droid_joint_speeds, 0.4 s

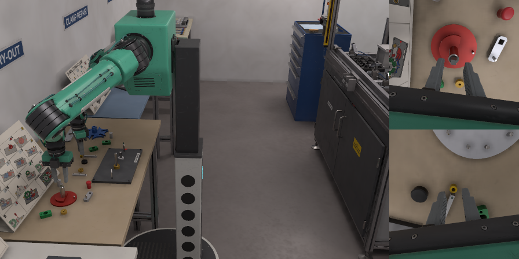R joints 55 26 -105 99 -128 69 -125, 417 -69 37, 0 0 -100, 50 -87 0, 26. L joints 64 60 -111 118 53 -60 -18, 384 291 99, 0 0 -100, -100 -1 0, 32. Torso joints 905. Base. Camera -230 1693 1009, 4 -90 -43, -100 -5 1

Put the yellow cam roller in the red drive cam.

[0.00, 0.00, 0.00, 0.00, 0.00, 0.00, 0.00, 0.77, -0.09, -0.06, -0.01, -0.12, -0.06, 0.08, 0.00, 0.71, 0.000, 0.000, 0.000, 0.000]
